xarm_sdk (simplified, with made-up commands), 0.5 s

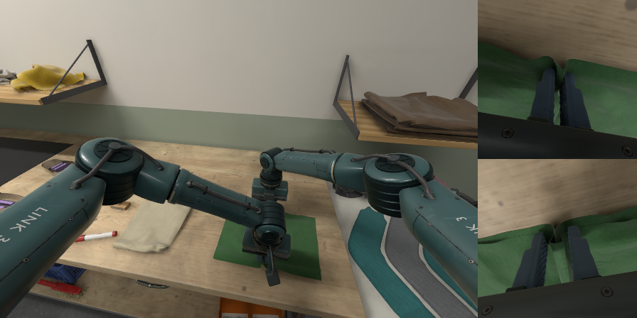R 575 -99 672, -6 0 -100, -18 -98 1, 24. L 409 -68 669, 16 -2 -99, 20 98 1, 8. Base. Head 0 34. Camera 117 0 1202, 83 0 -56, 0 -100 0
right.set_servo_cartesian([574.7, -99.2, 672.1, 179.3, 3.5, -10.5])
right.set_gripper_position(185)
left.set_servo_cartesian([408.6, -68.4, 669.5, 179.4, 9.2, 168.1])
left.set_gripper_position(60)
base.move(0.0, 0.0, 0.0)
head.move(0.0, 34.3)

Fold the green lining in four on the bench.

right.set_servo_cartesian([593.6, -101.5, 670.1, 179.4, 3.4, -10.5])
right.set_gripper_position(154)
left.set_servo_cartesian([408.6, -68.5, 667.3, 179.5, 8.9, 168.2])
left.set_gripper_position(40)
base.move(0.0, -0.1, 0.0)
